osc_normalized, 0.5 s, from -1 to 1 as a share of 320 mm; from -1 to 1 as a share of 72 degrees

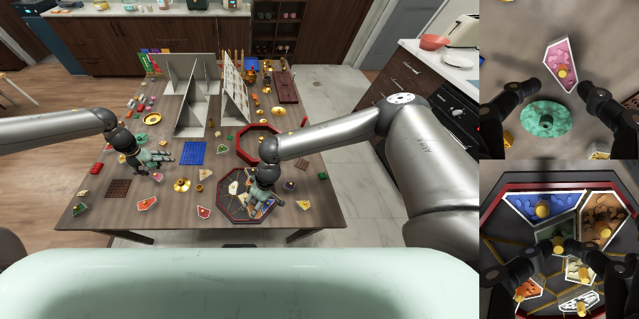R 371 -83 62, -2 2 -100, -76 65 2, 8, tips 0 -15 144, 23 79 145, 0 11 146, -23 78 145. L 506 411 79, 2 -3 -100, -61 79 -3, 36, tips 0 28 145, 23 -102 129, 0 -26 146, -23 -102 129. Base. Head 0 56. Camera 127 2 725, 56 0 -83, 0 -100 0

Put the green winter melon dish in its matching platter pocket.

[0.000, -0.001, -0.010, 0.000, 0.000, 0.000, 1.00, 0.000, -0.005, 0.004, 0.000, 0.000, 0.000, 0.000, 0.012, 0.007, 0.000, 0.000, 0.000, -0.002, 0.002, -0.013, 0.000, 0.000, 0.000, 0.44, 0.000, -0.005, 0.000, 0.000, 0.000, 0.000, 0.000, 0.006, 0.000, 0.000, 0.000, 0.000, 0.000, 0.000, 0.000, 0.000, 0.000]
